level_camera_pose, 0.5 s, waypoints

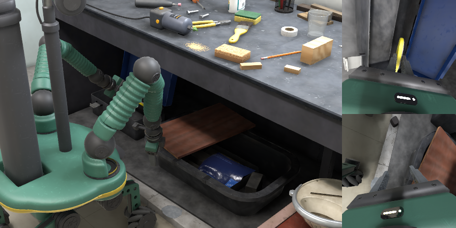R -65 1258 1784, 2 92 39, 23 -38 90, 69. L -219 1259 2326, 54 68 49, 51 -73 46, 16. Base. Camera 1508, 0 51 86, 100 0 0
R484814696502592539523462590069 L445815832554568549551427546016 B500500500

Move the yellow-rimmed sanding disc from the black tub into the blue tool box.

R484815696502592539523462589069 L447824837550573546554432550009
